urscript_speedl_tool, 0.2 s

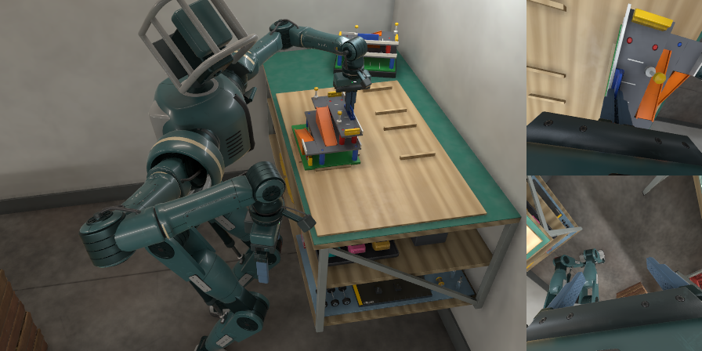R -21 814 674, 0 100 0, -21 0 -98, 110. L 249 914 1380, 1 100 0, -99 1 -14, 3. Base. Camera 1071, -3 66 75, 100 4 0

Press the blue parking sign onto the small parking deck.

speedl(in_tool([0.000, 0.000, 0.000, 0.00, 0.00, 0.00]), a=5) # right
rq_move(0) # right
speedl(in_tool([0.000, 0.000, -0.060, 0.00, 0.00, 0.00]), a=5) # left
rq_move(255) # left
set_base([0.000, 0.000, 0.00])
